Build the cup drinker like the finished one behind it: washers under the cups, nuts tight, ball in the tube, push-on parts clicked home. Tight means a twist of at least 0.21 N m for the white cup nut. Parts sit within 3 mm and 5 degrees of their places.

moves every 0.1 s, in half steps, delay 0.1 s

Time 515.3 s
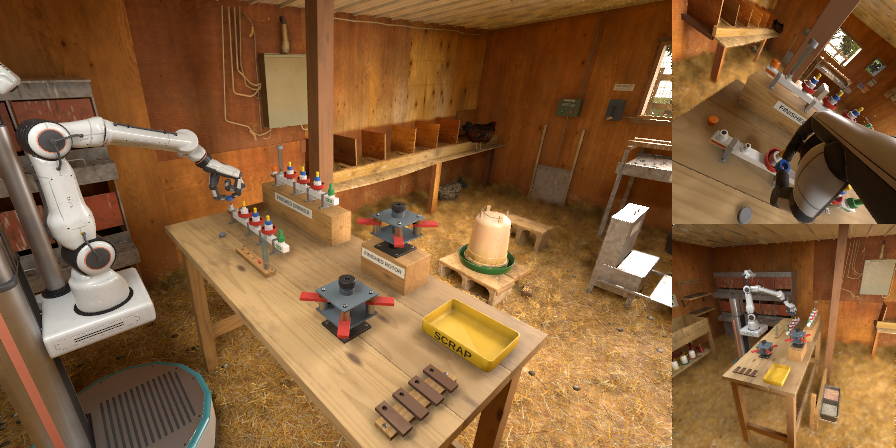C524 R391627594503600502583497555006t524547654i525585656m509564589r485561579l469559572e306544489

R540486516501492498500
R521496508501494498500
R511502505
R504506501
hold
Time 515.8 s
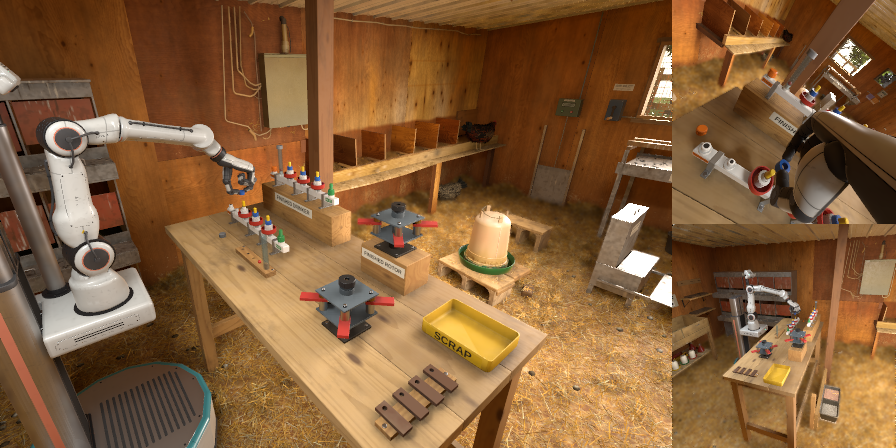C524 R403622600503600502577496563006t524547654i525585656m509564589r485561579l469559572e312544496

hold
hold
hold
hold
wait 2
R501516498
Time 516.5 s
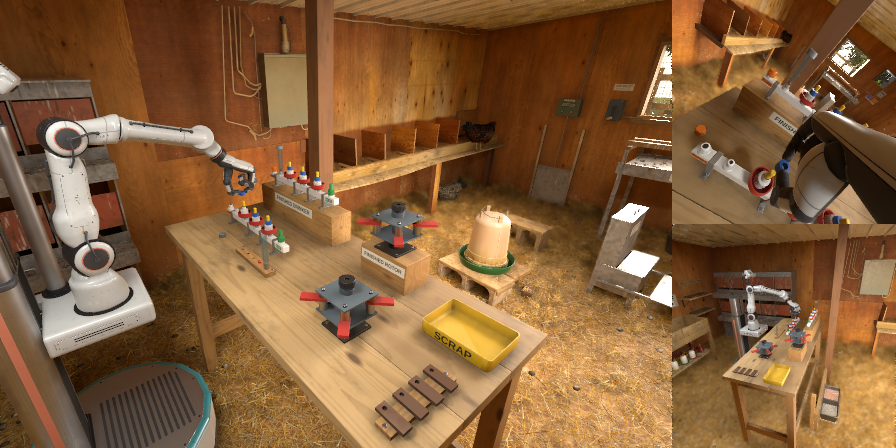C524 R403623600504600502578496563006t524547654i525585656m509564589r485561579l469559572e312544496

R503536500
R503546500
R500540500
R498530499
R498522496503500500500
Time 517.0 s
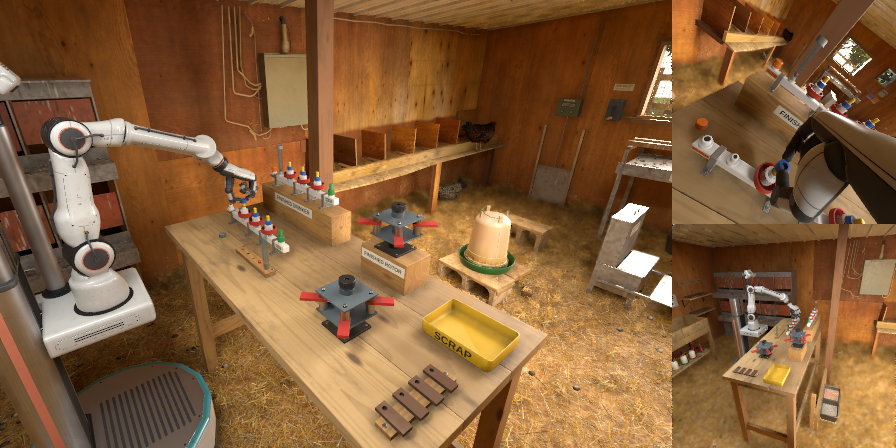C524 R403632600504600502577496563006t524547654i525585656m509564589r485561579l469559572e313544498

R497516493507500493500
R493510493512500486500
R493506495
R497506498502500497500
R501506498t503513494
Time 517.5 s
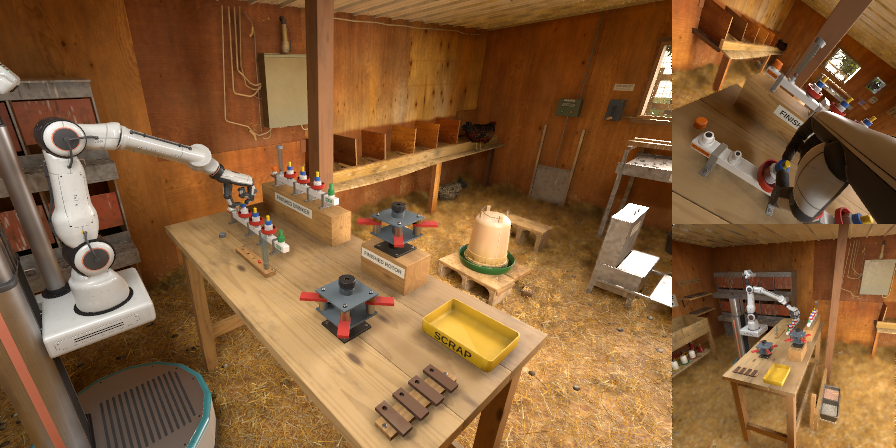C524 R403636600510599508577487563006t524547654i525585656m509564589r485561579l469559572e311544495

R503502500
R505500503
R505500503
R504500501498500503500
R503500500494500508500
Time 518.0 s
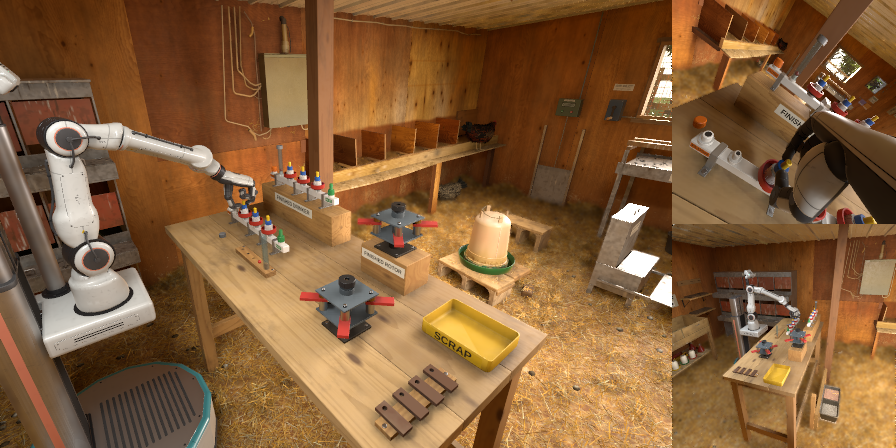C524 R404637600510599507577488563007t525546654i525584656m509564589r485561579l469559572e312544496

R502502501493500510500
R499504502494500508500
hold
hold
R498496499
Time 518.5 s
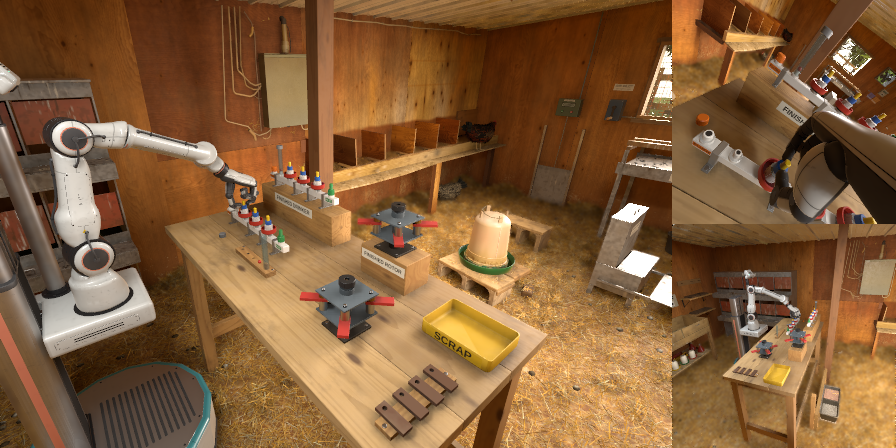C524 R404637600504600503577495563006t525546654i525584656m509564589r485561579l469559572e314544499

R498490499
R500486500
R498488499
R496498495506500492500
R495506494510500485500t502512495i502490495
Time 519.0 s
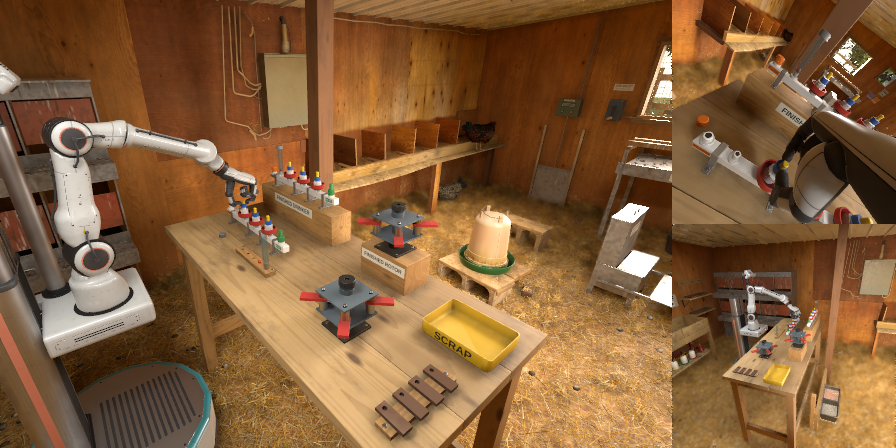C524 R404635600504600504577494563006t525546655i525584656m509564589r485561579l469559572e314544498

R493508495t502510496i502492496
R497506498502500497500t501509496i501493496m500500499
R500506500t502510495i502491495
R502504501t502511495i502490495
R503502502t502512495i502489495
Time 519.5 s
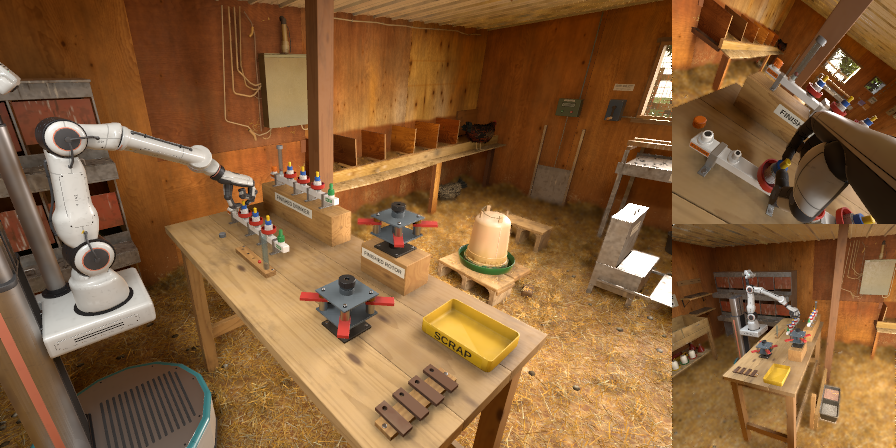C524 R403637600510599508577487563006t525547654i525585656m509564588r485561579l469559572e311544495

R505502503t502514494i502488494m500500501
R505504503497500505500
R503506502494500508500
R502506501493500510500
R500508500493500507500
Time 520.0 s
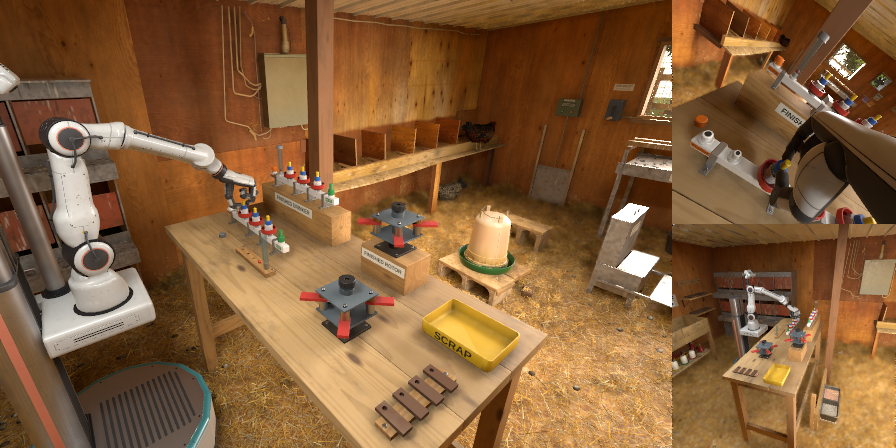C524 R404637600506600505577492563006t524546654i525584656m509564589r485561579l469559572e313544497

hold
R498508499499500502500
hold
hold
R498498499
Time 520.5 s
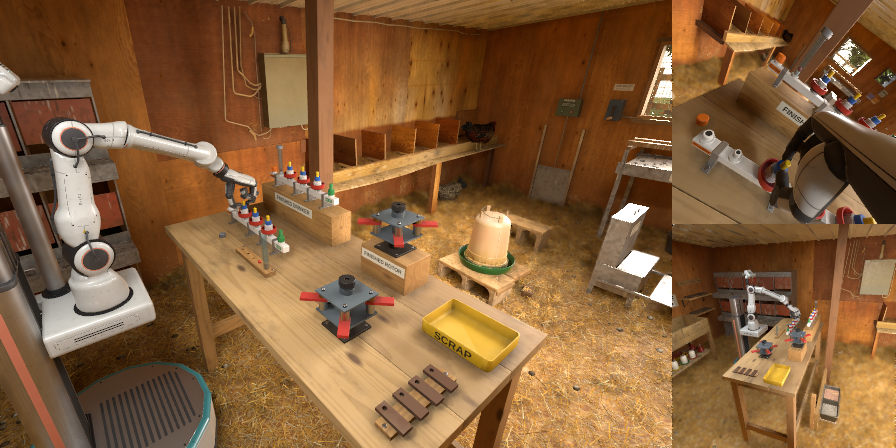C524 R404637600504600503577495563006t524546655i526584655m509564589r485561579l469559572e314544498

R498484499
R498460499
R498438499t503513494i502490496
R498442499t503511494i502491496m500500499
R501458498t502510495i501493496
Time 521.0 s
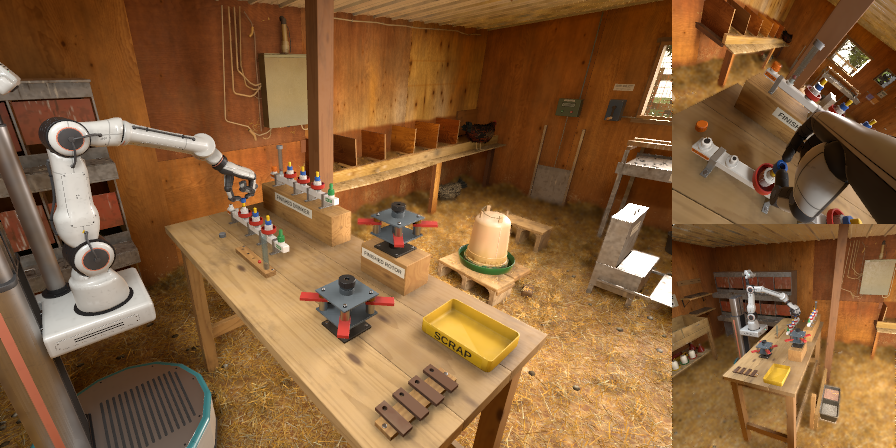C524 R403628600504600503577495563006t525547655i526584656m509564589r485561579l469559572e312544497

R501474498t501511495i501491495
R500484497t501508496i501493496
R500492497t501506497i501494497
Rt501505498i501496498
Rt500505498
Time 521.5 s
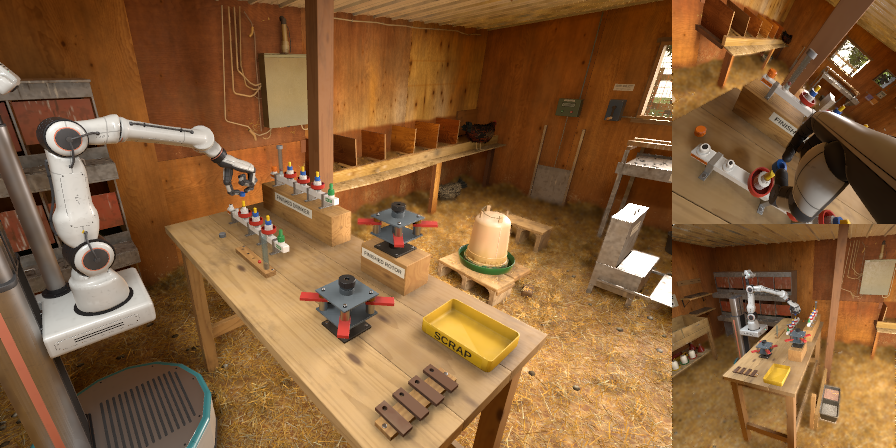C524 R403623600504600503577495563006t526547654i525585656m509564588r485561579l469559572e312544496

Rt500506498i501494498
hold
hold
hold
R502516497
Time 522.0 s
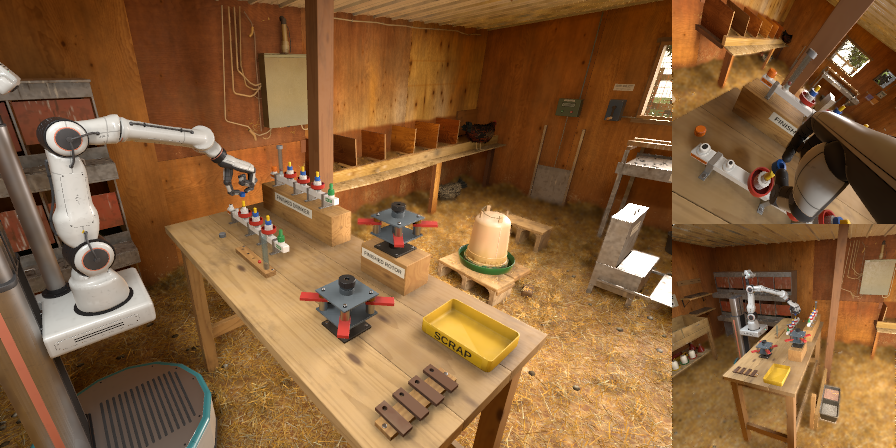C524 R403623600504600503577495563006t526547654i525585657m509564588r485561579l469559572e312544496

R505536493
R505546493t500507498i501493497m500500501
R502542497
R500532497
R498524496
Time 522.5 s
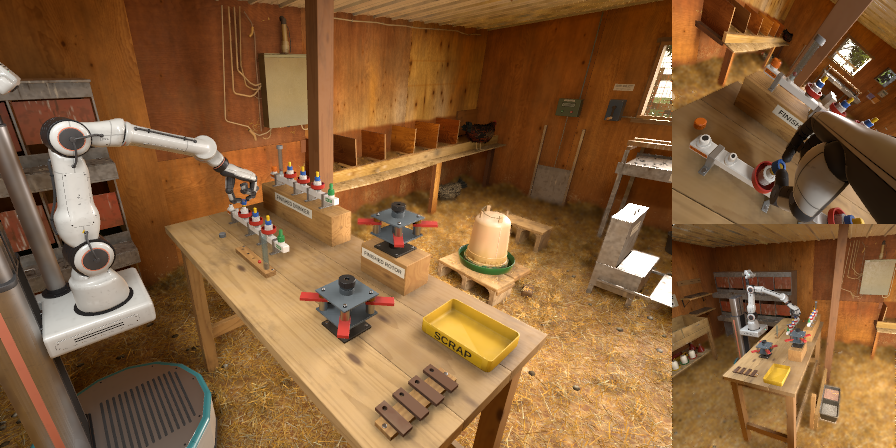C524 R404632600504600503577495563005t525547655i525584657m509564589r485561579l469559572e313544497

R495526497505500493500t501509496i501492497
R492528494509500487500t502511496i502491497
R492530494t501512495i502490496
R495532497501500498500t501513496i502488496
R498532499t501509498i501490497m500500501r500500501l501500501
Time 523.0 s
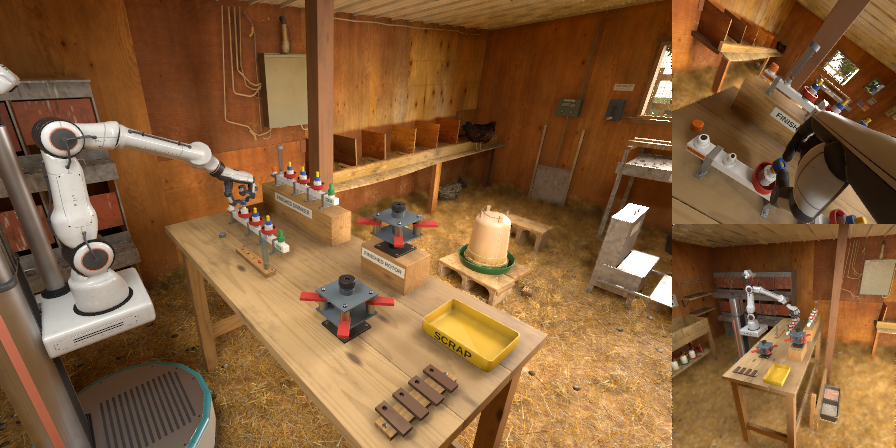C524 R404633599511599509576486563006t524547653i526586655m509564589r485561579l469559572e310544494

R500532500t501506499i501493499m500499503r500499502l501499502
R502532504t501503500i501495500m500499505r500498504l501498504
R504532505t501504500m500499506r500498505l501498505
R502530501492502504500
R498526499489500509500m500499504r500499504l501499503
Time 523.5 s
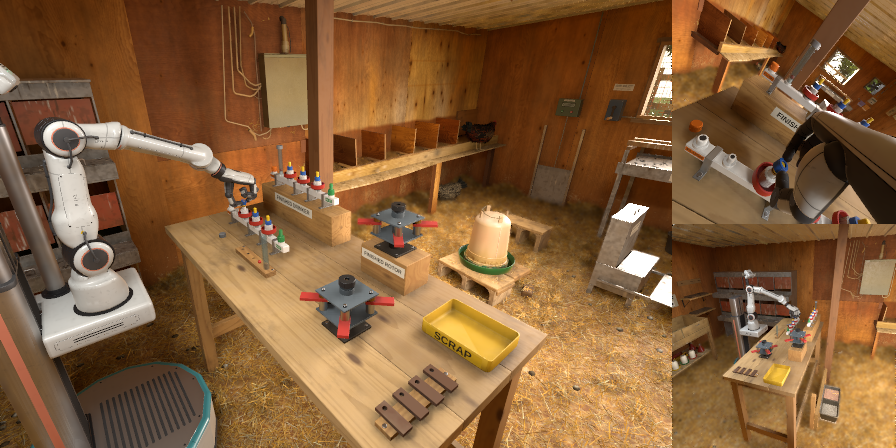C524 R405636600510599509577487563006t524546654i526584656m509563595r486559585l469557577e311544495

R498504499491500509500i501495498r500500502
R497502498494500508500t501505499m500500501
R497502500i501494498
hold
Rt502506498i501493497m500500499r500500498l500501499
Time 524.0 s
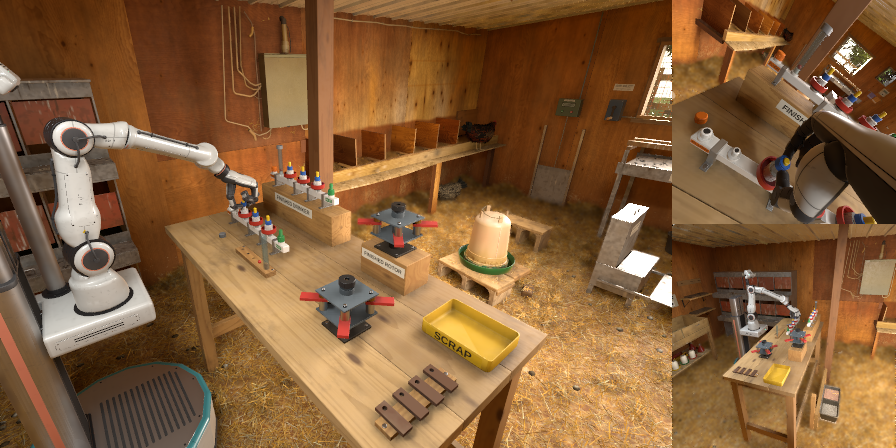C524 R404638599503600503577495563005t523547654i526583656m509562598r486558587l470556579e314545499

hold
Rt502508497i501492496m500500498l501501499
R498504499m500500499l501500500
R498508499t502509497i501491496m500500501r500500501
R498514499
R498520499i502491496
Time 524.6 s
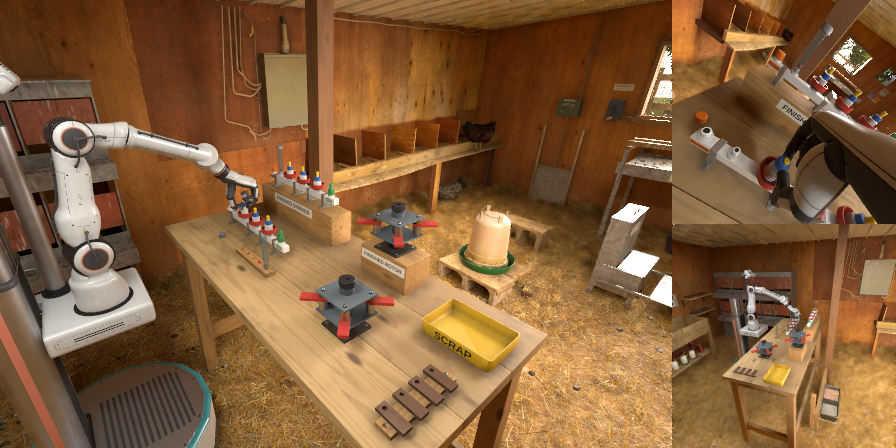C524 R404638599504600503577495563004t523547654i526583655m509562596r486558586l470557578e314545499

R499526502t502509498i502491496
R498522503t502508498i501492497
R497524500t502510497i501492497
R499528502t503511497
Rt503511497
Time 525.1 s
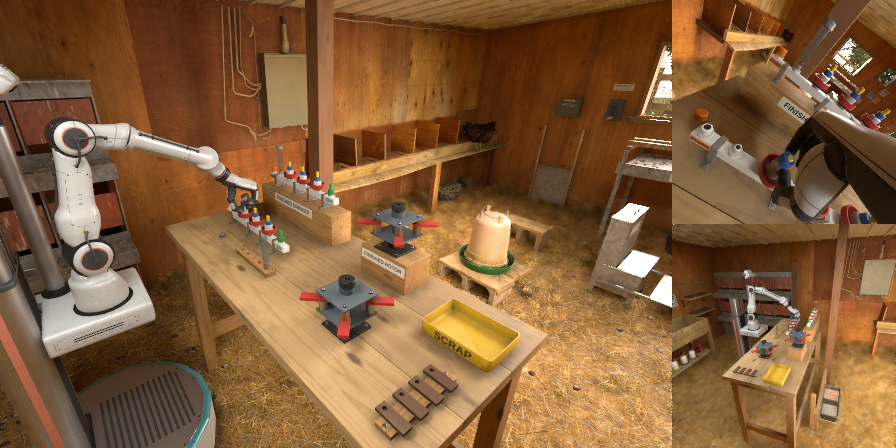C524 R405641599504600504577495563000t523550652i526579654m509562597r486558586l470557578e315545499

hold
Rt503512496i502490496m500500499r500500499
hold
R499524502t503514496i502489496l500500499
R499512502m500501499r500501499
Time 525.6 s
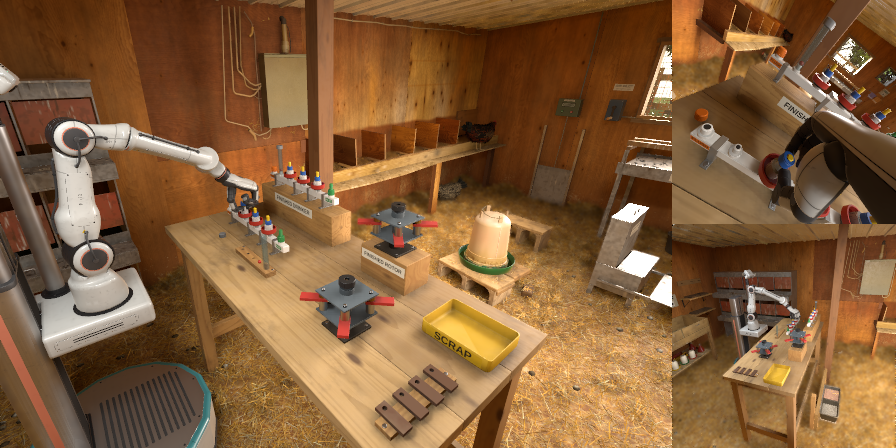C524 R405641599503600504577495563000t523550651i527579653m509562597r486558586l470557578e315545500

R496498502t503515496i502488495m500501498r500501498l501501498
R496498502t503515494m500501497r500501497l501501498
Rt504517493i503485493m500500496r499501497l500501497
R499500502t503514494i502488494m500500496r499501497l500501497
Rm500501497r499501497
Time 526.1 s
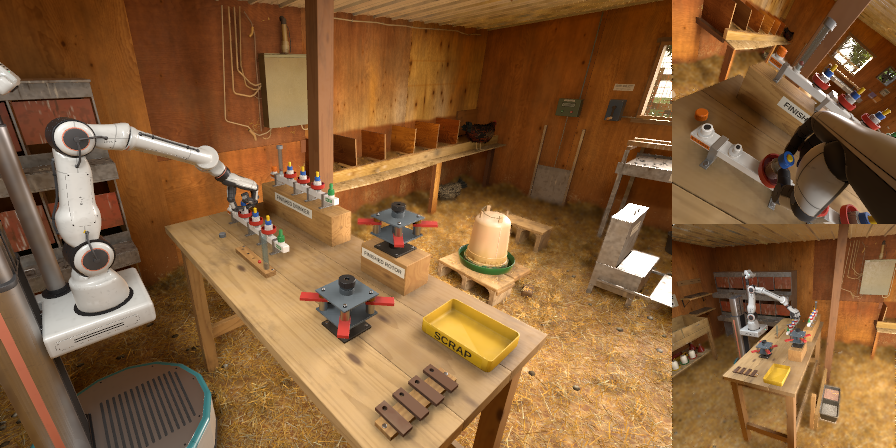C524 R405641599503600503577495563000t523551654i527579655m509563592r486560582l469558575e315545499

Rt502511495i501490495
Rt501504499i501497499m500500501r500500501l500500501
Rt501499500i501501500m500499502
Ri501502500
Rt501498500i501502500
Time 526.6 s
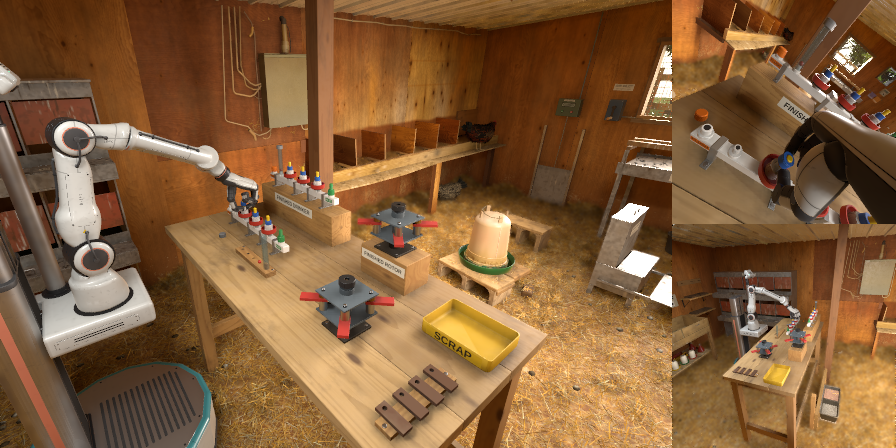C524 R405641599503600503577495563000t523550654i527580656m509563591r485560582l468559574e315545499

R497500500t501497500i500503500
Rt501494500i499507500m500500502r500499502l501499501
Rt501488501i498513501m500499507r500498506l500500503
Rt501488501i497513501m500500508r500498506l501498506
Rt501490502i498506501m500500508r500500505l501499505
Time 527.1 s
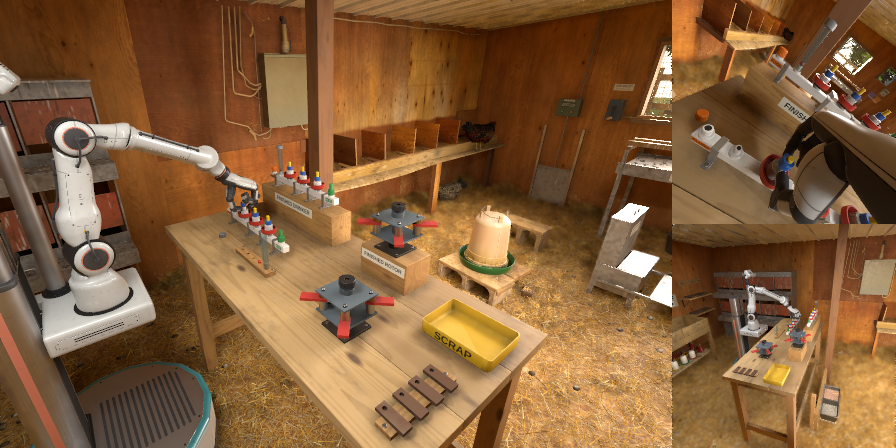C524 R404641600503600503577495563015t524541654i526592656m509562597r486558586l468558577e315545499

Rt500500501i499500500m499500506r500501504
Rt500504500i500498500r500500503l500500502
Rm500500502r500500503l500500502
Ri500499500r500499502
Rt500501500m500500501r500499502l501499502
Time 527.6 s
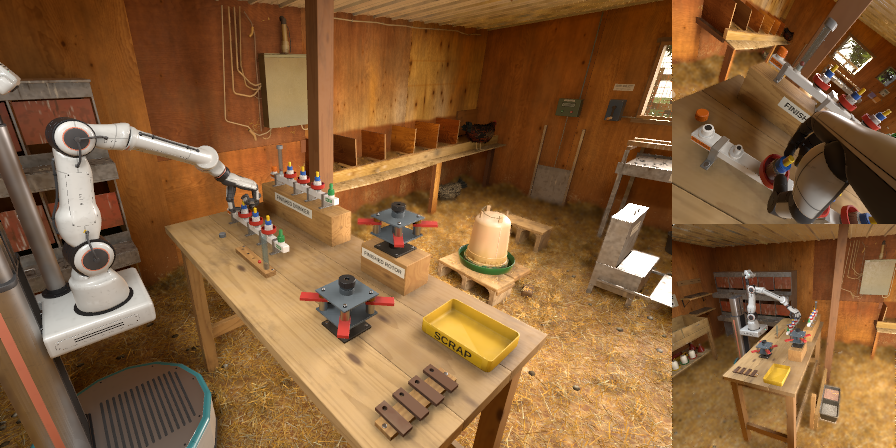C524 R404641600503600503577495563018t524539654i524594656m509562605r486558592l469557582e315545499

Ri500498500l501498502
R500492497
R500486497t500505498i501494498m500500497r500500497l501500498
R500488500t500504500i500496500m500500501r500500501l501500500
R500494500i500496501r500500501
Rt500502501i500496501m500500502l500500502
